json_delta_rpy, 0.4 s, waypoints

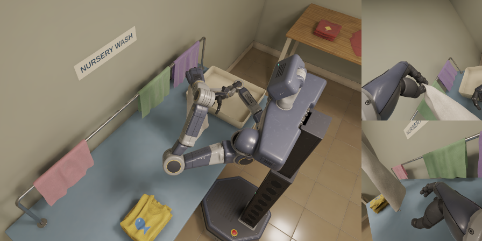R 406 -103 1011, -20 87 -45, 95 29 14, 73, tips 15 3 124, 23 91 125, 6 91 125, -10 40 66, -22 39 60. L 433 62 1366, 41 -41 -82, -58 58 -57, 0, tips 14 -37 125, 25 -47 125, 9 -50 127, -10 -43 56, -22 -42 51. Base. Camera -19 852 2218, 34 -51 -79, -81 -58 3

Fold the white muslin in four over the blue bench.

{"right": {"position": {"x": 7.0, "y": 41.8, "z": -20.0}, "rotation": {"roll": 12.4, "pitch": 8.4, "yaw": 1.0}, "grip": 0.75, "thumb": {"thumb_x": 0.1, "thumb_y": 0.6, "thumb_z": 0.0}, "index": {"index_x": 0.0, "index_y": -0.5, "index_z": -0.1}, "middle": {"middle_x": -0.1, "middle_y": -0.6, "middle_z": 0.0}, "ring": {"ring_x": 0.0, "ring_y": 0.0, "ring_z": 0.1}, "little": {"little_x": 0.2, "little_y": 0.0, "little_z": 0.1}}, "left": {"position": {"x": 2.6, "y": 6.7, "z": 10.0}, "rotation": {"roll": 0.0, "pitch": 0.0, "yaw": 0.5}, "thumb": {"thumb_x": 2.7, "thumb_y": -19.5, "thumb_z": -6.8}, "index": {"index_x": -2.9, "index_y": 6.9, "index_z": -3.0}, "middle": {"middle_x": -2.7, "middle_y": 9.0, "middle_z": -4.9}, "ring": {"ring_x": -0.1, "ring_y": 0.4, "ring_z": 0.0}, "little": {"little_x": 0.3, "little_y": 0.0, "little_z": 0.0}}, "base": {"forward": 0.0, "left": -0.1, "turn_left": 0.0}}
